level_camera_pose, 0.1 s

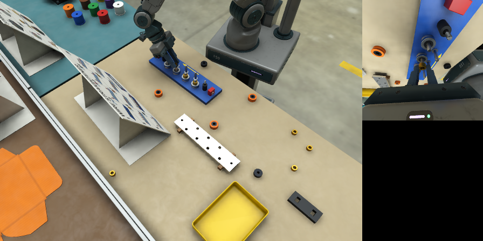R -62 809 827, 46 86 -22, 43 1 90, 19. Base. Camera 883, -4 83 55, 100 4 0
R484702457546586478543501590019 B500500500

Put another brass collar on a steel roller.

R484704457546586478543501590000
